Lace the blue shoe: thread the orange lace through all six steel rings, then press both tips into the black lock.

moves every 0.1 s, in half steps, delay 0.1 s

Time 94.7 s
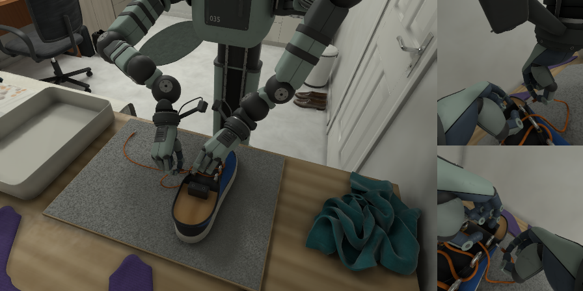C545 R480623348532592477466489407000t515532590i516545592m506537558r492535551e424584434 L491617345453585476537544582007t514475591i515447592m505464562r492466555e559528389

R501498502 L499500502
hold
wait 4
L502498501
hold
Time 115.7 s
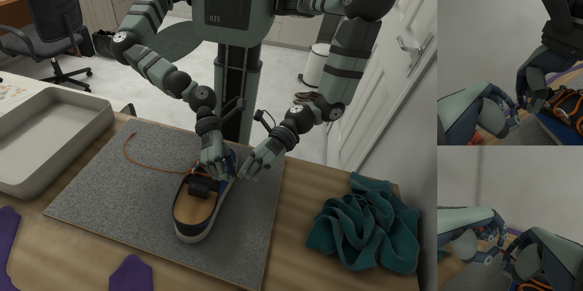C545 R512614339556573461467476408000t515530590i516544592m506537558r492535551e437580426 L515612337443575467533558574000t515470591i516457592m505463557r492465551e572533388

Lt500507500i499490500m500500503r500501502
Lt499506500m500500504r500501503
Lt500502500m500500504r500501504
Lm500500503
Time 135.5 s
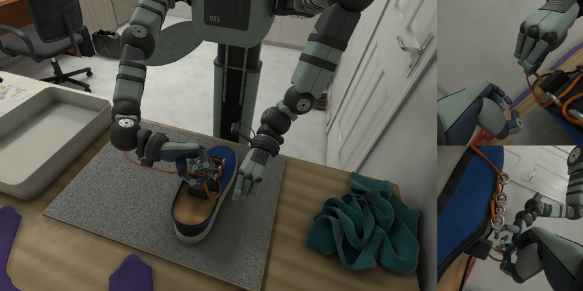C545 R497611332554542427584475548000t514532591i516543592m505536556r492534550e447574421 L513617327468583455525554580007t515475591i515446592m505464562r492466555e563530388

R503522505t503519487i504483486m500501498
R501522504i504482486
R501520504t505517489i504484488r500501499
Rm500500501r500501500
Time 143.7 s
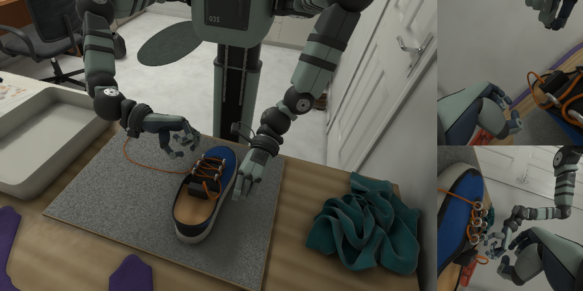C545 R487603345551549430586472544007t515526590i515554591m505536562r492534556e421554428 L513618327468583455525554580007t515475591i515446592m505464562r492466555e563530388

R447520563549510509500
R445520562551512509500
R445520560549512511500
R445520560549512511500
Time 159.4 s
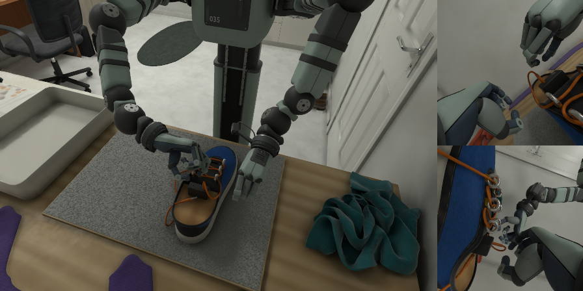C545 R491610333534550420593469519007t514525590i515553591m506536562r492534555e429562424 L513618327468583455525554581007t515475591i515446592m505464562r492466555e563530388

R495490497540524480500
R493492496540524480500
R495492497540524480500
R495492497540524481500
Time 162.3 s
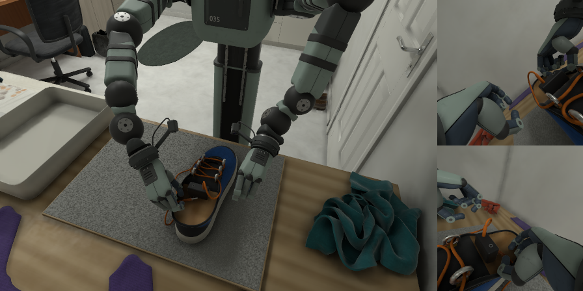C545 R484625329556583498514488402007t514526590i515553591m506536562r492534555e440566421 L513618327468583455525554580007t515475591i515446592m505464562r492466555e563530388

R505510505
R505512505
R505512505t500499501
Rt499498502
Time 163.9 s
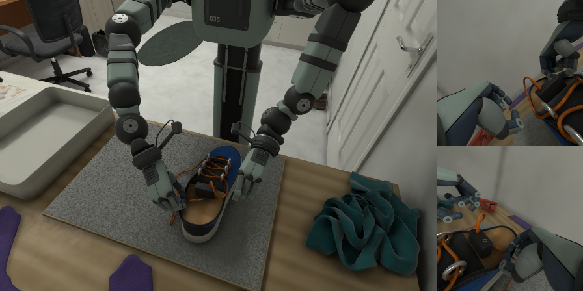C545 R485626329556582496510489401000t515532590i516545591m506536562r492534555e438567421 L513618327468583455525554581007t515475591i515446592m505464562r492466555e563530388

Rt500503500
Rt500503500
Rt500504500
Rt500501499i500498499
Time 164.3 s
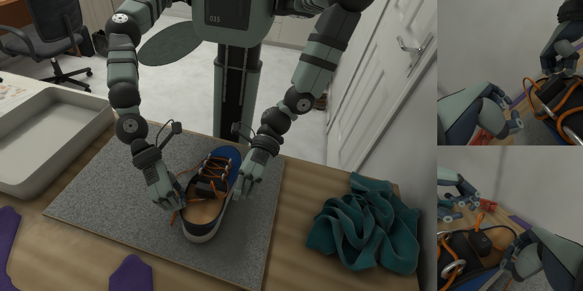C545 R485626330556582496510489401000t515533590i516543591m506536562r492534555e438568421 L513618327468583455525554580007t515475591i515446592m505464562r492466555e563530388

Rt500503498i501497498m500500498r500500498
Ri501496498m500500497
Rt500502499i501497499r500500497
Rm500500497
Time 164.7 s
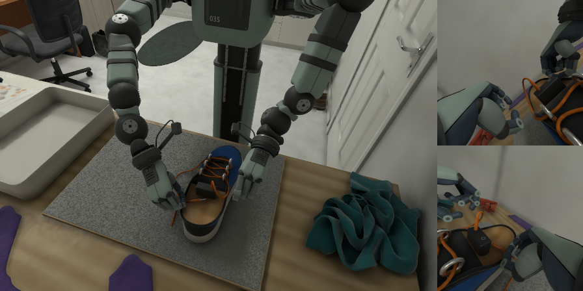C545 R485627329556583496510489401000t515534590i517542591m506536559r492534553e438568421 L513618327468583455525554581007t515475591i515446592m505464562r492466555e563530388

Ri500498499r500500498
Rr500501498
hold
Rt500503499i500497499m500501499
hold
Rm500500499r500500499
Ri501497498
Rm500500499
hold
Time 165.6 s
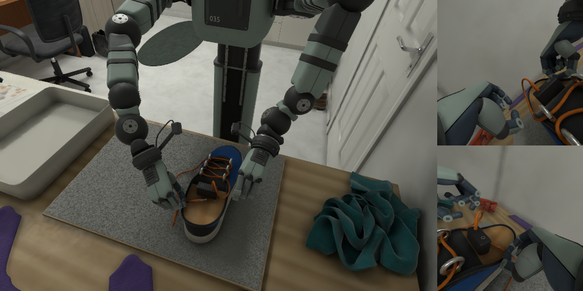C545 R485627330556583496510489401000t514533591i516542592m506537557r492535550e438568421 L513618327468583455525554581007t515475591i515446592m505464562r492466555e563530388

R499492504t501501499i500500499m500500501r500500501
R501488504t500496499i498506500m499500504r500499504
R503484503501500502500t500493500i498510500m499500505r500499505
R510486503504500507500t500493501i499510501m500500505
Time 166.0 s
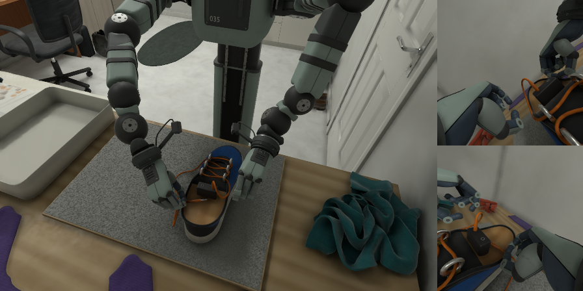C545 R485626329556583496510489401000t515533590i516544591m506537557r492535551e438567421 L513618327468583455525554581007t515475591i515446592m505464562r492466555e563530388

R518490501507498512500t500495501i499507501m500500502r500500503
R525494500509496515500m500500502
R520498501507498512500
R514500502504498509500
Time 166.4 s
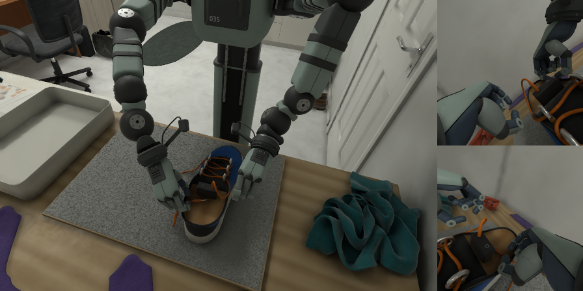C545 R488624329550587501512495401006t514526591i515553592m505537562r492534555e444563419 L513618327468583455525554581007t515475591i515446592m505464562r492466555e563530388

R505502503
hold
hold
hold
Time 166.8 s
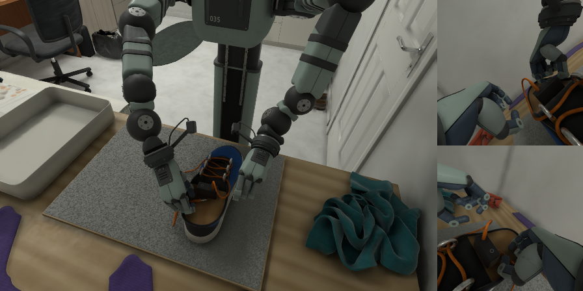C545 R490625329546589503513497401007t514526591i515554592m505537562r492534556e449562418 L513618327468583455525554581007t515475591i515446592m505464562r492466555e563530388

hold
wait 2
R500498508
hold
hold
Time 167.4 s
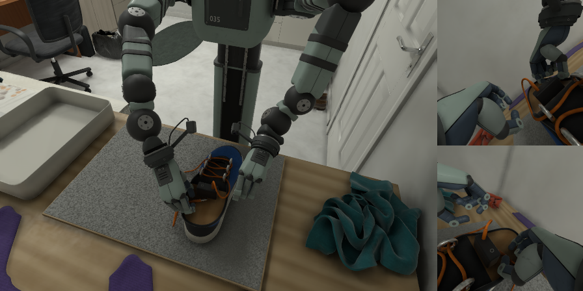C545 R490625329546589503513497401007t514526591i515554592m505537562r492534556e449562418 L513618327468583455525554581007t515475591i515446592m505464562r492466555e563530388

hold
R499502504
R499506504
R500508506
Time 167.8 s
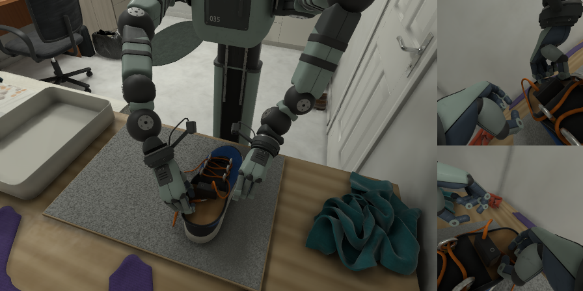C545 R490625329546589503513497401007t514526591i515554592m505537562r492534556e449562418 L513618327468583455525554581007t515475591i515446592m505464562r492466555e563530388

R500508506
R498510506
hold
Rt498499500
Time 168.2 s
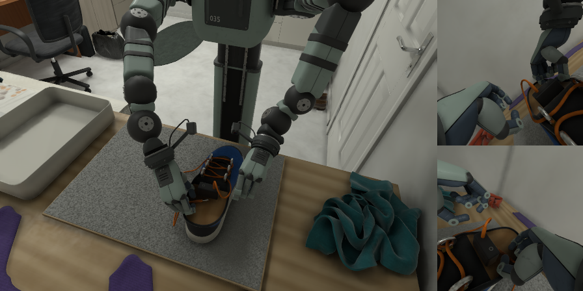C545 R491626329546589503513497401007t516526591i515553592m505537562r492534556e450563418 L513618327468583455525554580007t515475591i515446592m505464562r492466555e563530388

hold
hold
Rt497499500
R498506508
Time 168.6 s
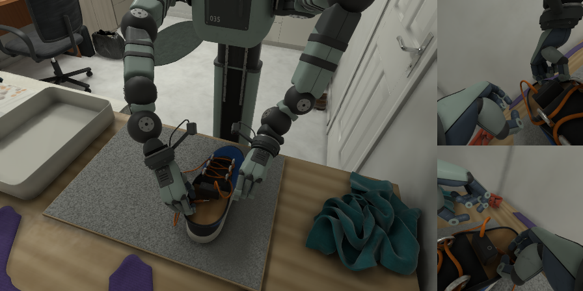C545 R491626329546589503513497401007t515526590i515553591m505537562r492534556e450563418 L513618327468583455525554581007t515475591i515446592m505464562r492466555e563530388

hold
hold
hold
hold
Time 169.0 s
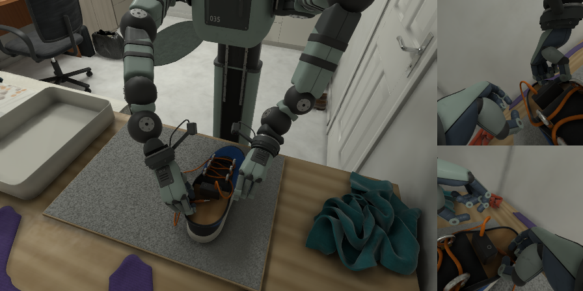C545 R491626329546589503513496401007t513525590i515553591m505537562r492534556e450563418 L513618327468583455525554580007t515475591i515446592m505464562r492466555e563530388

Ri499502501
Rt501500500
hold
hold
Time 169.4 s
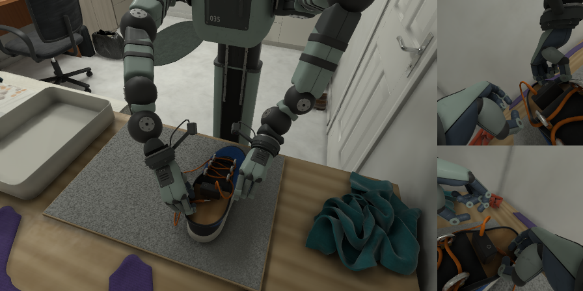C545 R491626329546589503513496401007t513525590i515552591m505537562r492534556e450563418 L513618327468583455525554580007t515475591i515446592m505464562r492466555e563530388

Ri499503502
hold
hold
Ri499504502
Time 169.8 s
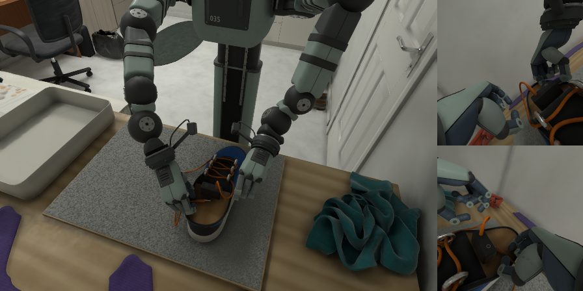C545 R491626329546589503513496401007t514525590i515552591m505537562r492534556e450563418 L513618327468583455525554580007t515475591i515446592m505464562r492466555e563530388

hold
Ri498504502
hold
Ri498504503
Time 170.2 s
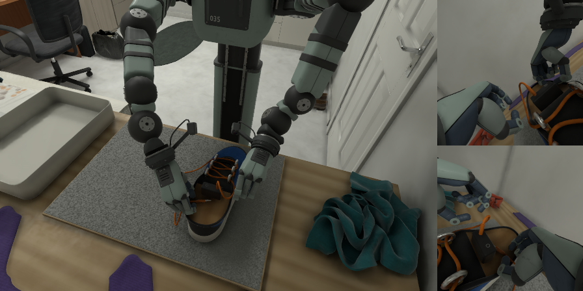C545 R491626329546589503513496401007t514525590i515552591m505537562r492534556e450563418 L513618327468583455525554580007t515475591i515446592m505464562r492466555e563530388

hold
Ri498505503
hold
hold
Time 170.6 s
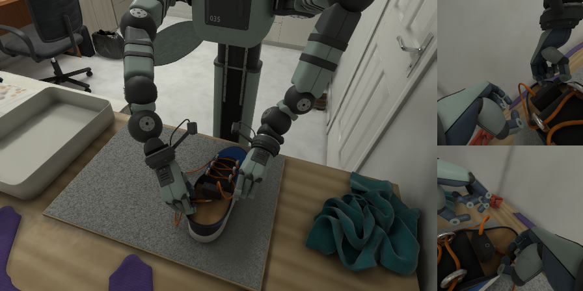C545 R491626329546589503514496401007t514525590i515553592m505537562r492534556e450563418 L513618327468583455525554580007t515475591i515446592m505464562r492466555e563530388

hold
hold
hold
hold
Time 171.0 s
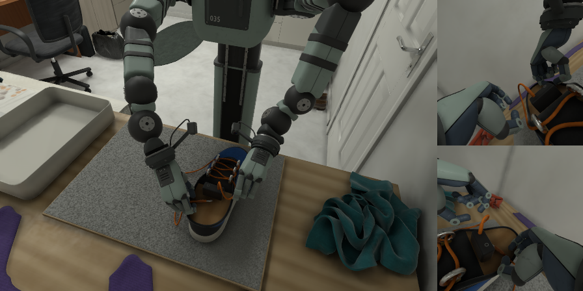C545 R491626329546589503514496401007t514525590i515553592m505537562r492534556e450563418 L513618327468583455525554580007t515475591i515446592m505464562r492466555e563530388

hold
hold
hold
hold
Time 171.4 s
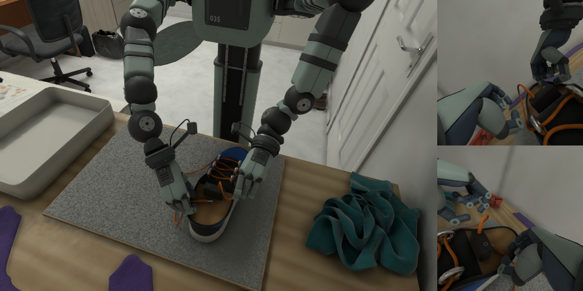C545 R491626329546589503514496401008t514525590i515553592m505537562r492534556e450563418 L513618327468583455525554580007t515475591i515446592m505464562r492466555e563530388

hold
hold
hold
hold
